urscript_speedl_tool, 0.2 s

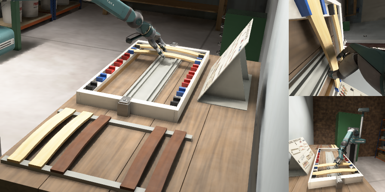R 136 591 1874, 62 76 -17, 27 0 96, 31, tips 15 15 124, 15 79 125, 6 44 74. Base. Camera 649, 3 40 92, 100 -7 0

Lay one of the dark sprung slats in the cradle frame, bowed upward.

speedl(in_tool([-0.060, -0.010, -0.066, 0.00, 0.00, 0.00]), a=5)
rq_move(170)
set_thumb([-0.001, -0.006, 0.000])
set_index([0.000, 0.000, 0.000])
set_middle([0.000, 0.000, 0.000])
set_base([0.000, 0.000, 0.00])
